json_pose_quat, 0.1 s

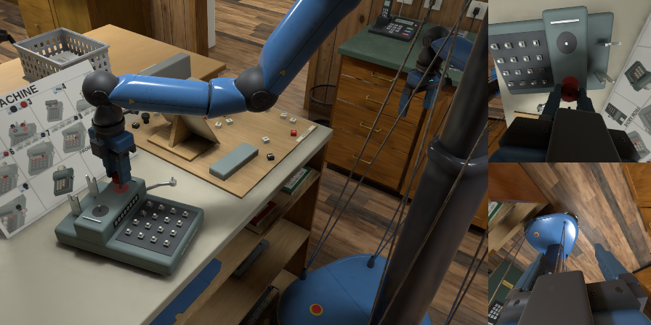R 210 -214 946, 0 0 -100, 0 -100 0, 94. L 251 700 979, 0 0 -100, 88 47 0, 33. Base. Camera -570 818 1636, 69 -38 -62, -46 -89 3
{"right": {"position": [0.210, -0.214, 0.946], "rotation": [0.001, 1.000, 0.001, 0.000], "gripper": 0.094}, "left": {"position": [0.251, 0.700, 0.979], "rotation": [0.002, -0.516, -0.857, 0.000], "gripper": 0.033}, "base": [0.000, 0.000, 0.000]}

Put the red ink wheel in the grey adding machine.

{"right": {"position": [0.210, -0.215, 0.946]}, "left": {"position": [0.251, 0.700, 0.974], "rotation": [0.002, -0.516, -0.856, -0.001], "gripper": 0.000}}
